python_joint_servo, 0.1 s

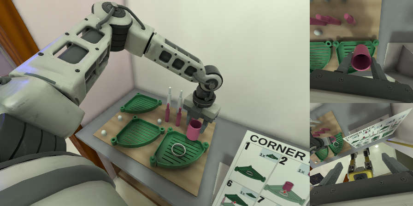R joints 150 22 -120 83 -36 98 -130, 389 -106 507, 0 0 -100, 0 -100 0, 110. L joints 109 30 -126 97 -75 63 -126, 460 145 164, 1 -1 -100, -7 -100 1, 50. Torso joints 467. Base. Head 40 39. Camera 105 55 551, 59 50 -63, 64 -76 0
right.servo_j([2.625, 0.379, -2.086, 1.453, -0.633, 1.702, -2.267])
right.gripper.move(0.110)
left.servo_j([1.909, 0.524, -2.196, 1.695, -1.310, 1.092, -2.192])
left.gripper.move(0.050)
torso.move(0.467)
base.move(0.000, 0.000, 0.000)
head.move(0.700, 0.688)

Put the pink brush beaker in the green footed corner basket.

right.servo_j([2.626, 0.380, -2.086, 1.456, -0.634, 1.700, -2.267])
left.servo_j([1.879, 0.629, -2.203, 1.870, -1.450, 1.067, -2.085])
left.gripper.move(0.040)
